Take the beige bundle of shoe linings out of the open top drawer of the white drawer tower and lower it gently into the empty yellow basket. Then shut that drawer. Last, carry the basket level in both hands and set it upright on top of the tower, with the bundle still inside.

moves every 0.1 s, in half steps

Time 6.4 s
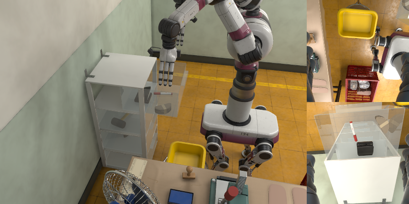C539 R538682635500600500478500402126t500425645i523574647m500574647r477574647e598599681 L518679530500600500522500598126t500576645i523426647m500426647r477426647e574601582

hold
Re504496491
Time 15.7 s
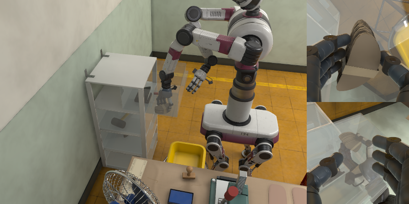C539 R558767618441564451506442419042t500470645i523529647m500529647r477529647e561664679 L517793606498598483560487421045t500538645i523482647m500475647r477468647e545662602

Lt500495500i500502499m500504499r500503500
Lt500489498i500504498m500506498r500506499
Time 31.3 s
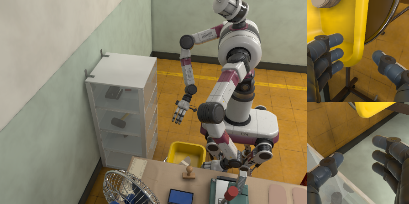C539 R538815590459565435490427433042t500470645i523529647m500529647r477529646e555712676 L573827494449583520581555481042t500530645i523471647m500471647r477471646e566709493

R558552426490492488500e533582478
R560552428492494488500e537582477
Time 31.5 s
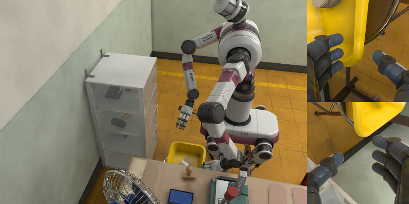C539 R544821583464564432489425435042t500470645i523529647m500529647r477529646e558721674 L573827494449583520581555481042t500530645i523471647m500471647r477471646e566709493

R557550430492494488500e543584480
R552548435492494488500e548582485
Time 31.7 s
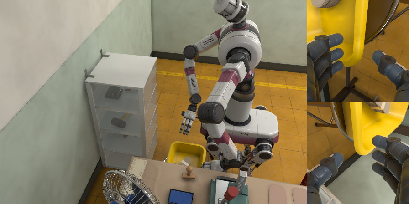C539 R550826575468564430487424437042t500470645i523529647m500529647r477529646e562729671 L573827494449583520581555481042t500530645i523471647m500471647r477471646e566709493

R539536451493496493500e543566490
R527524467495496495500e532544492
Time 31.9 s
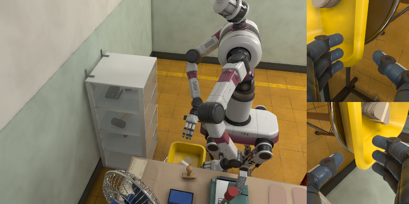C539 R554830570471563428485423438042t500470645i523529647m500529647r477529646e567737670 L574827494449583520581555481042t500530645i523471647m500471647r477471646e566709493

R513514484
R505504495
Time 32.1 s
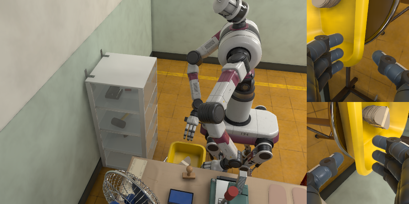C539 R555831569472563427485422439042t500470645i523529647m500529647r477529646e569739669 L573827494449583520581555481042t500530645i523471647m500471647r477471646e566709493

hold
hold
hold
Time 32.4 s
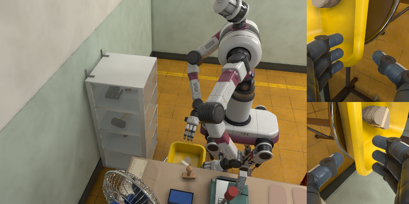C539 R555831569472563427485422439042t500470645i523529647m500529647r477529646e569739669 L573827494449583520581555481042t500530645i523471647m500471647r477471646e566709493

Re505508507
Re513520517
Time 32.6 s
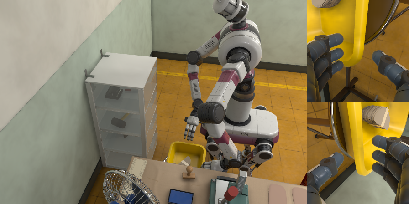C539 R555830569472563427486422439042t500470645i523529647m500529647r477529646e569740670 L573827494449583520581555481042t500530645i523471647m500471647r477471646e566709493

Re519528524
Re521532525
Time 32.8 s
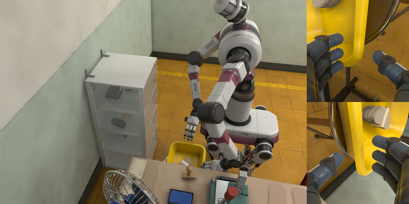C539 R555830569472563427485422439042t500470645i523529647m500529647r477529646e571742672 L573827494449583520581555481042t500530645i523471647m500471647r477471646e566709493

Re524532523
R497506493498500502500t500504500i500495500m500495500r500495500 L498506502t500495500i500505500m500505500r500505500
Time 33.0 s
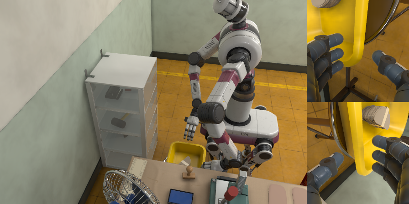C539 R555831569472563428485423438042t500470645i523529647m500529647r477529646e573746674 L573827494449583520581555481042t500530645i523471647m500471647r477471646e566709493

R491516484496500501500e534534495 L491518504
R489522475493500503500t500504500i500495500m500495500r500495500e537536481 L485532505t500495500i500505500m500506500r500505500
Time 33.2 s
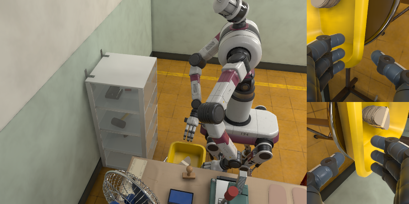C539 R554832568472562427486422439036t500472645i523526647m500526647r477526646e577749674 L573829494448583520581555481035t500527645i523474647m500474647r477474646e566711493

R489524473t500504500i500495500m500495500r500495500e535530470 L480540506500498500500t500495500i500505500m500506500r500505500
R489522473498500502500t500504500i500495500m500495500r500495500e532522466 L480540506t500495500i500505500m500506500r500505500
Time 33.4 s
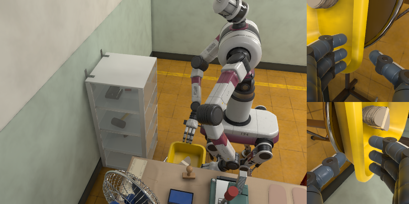C539 R553834565471560425486420441032t500474645i523523647m500523647r477523646e580752671 L571833495448583520581555481030t500525645i523477647m500477647r477477646e565714495

R491520476t500504500i500495500m500495500r500495500e528518465 L482536507t500495500i500505500m500506500r500505500
R495514483t500504500i500495500m500495500r500495500e520512473 L484530507t500495500i500505500m500506500r500500501
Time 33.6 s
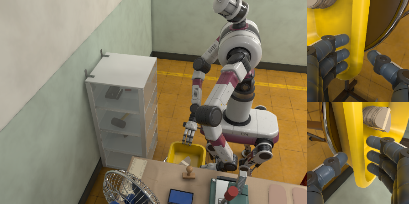C539 R552837562471560425487420441026t500476645i523520647m500520647r477520646e583754667 L569836496448583520581555482024t500522645i523480647m500481647r477478647e564718497

R498508491t500504500i500495500m500495500r500495500 L487526505t500495500i500505500m500500499r500501500
Rt500504500i500495500m500495500r500495500 L489516504t500495500i500505500m500498500r500499500
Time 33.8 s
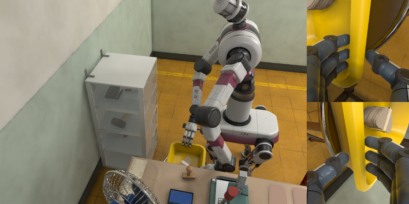C539 R552838561471560425487420441021t500478645i523517647m500517647r477518647e584754666 L567839496448583520581555481018t500519645i523483647m500483647r477479647e564720498

R500500500t500504500i500495500m500495500r500499500 L495508503t500495500i500505500
Rt500504501i500495500m500495500r500501500 Lt500495500i500505500
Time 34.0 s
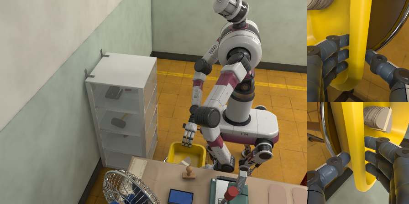C539 R552837561471560425487420441017t500480645i523514647m500515647r477517647e584754666 L567840497448583520581555481018t500517645i523485647m500481647r477478647e564721499

Rt500504501i500495500m500499500 Lt500495500i500505500
Rt500504500i500495500 Lt500495500i500501500
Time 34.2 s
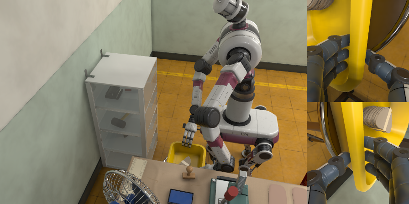C539 R552837561471560425487420441014t500482645i523512647m500514647r477518647e584754666 L567840497448583520581555481015t500514645i523487647m500481647r477478647e564721499

Rt500506500i500499500 Lt500495500
Rt500506500 Lt500495500
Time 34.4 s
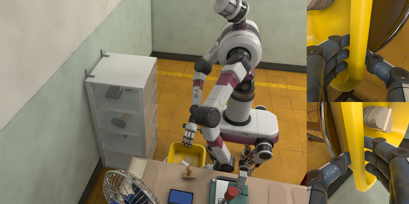C539 R552837561471560425487420441012t500485645i523511647m500514647r477518647e584754666 L567840497448583520582555481013t500511645i523487647m500481647r477478647e564721499

Rt500505500 Lt500495500i500500499
Rt500506500 Lt500498499i500503499m500502499r500503499
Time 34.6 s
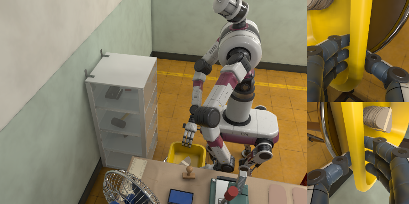C539 R552837561471560425487420441009t500488645i523512647m500515647r477518647e584754666 L567840497448583520582555481010t500509645i523486647m500481647r477478647e564721499

Rt500506500 Lt500490495i500509497m500507498r500508498
Rt500503498i500496499m500497499r500497499 Lt500480487i500515494m500513495r500514495
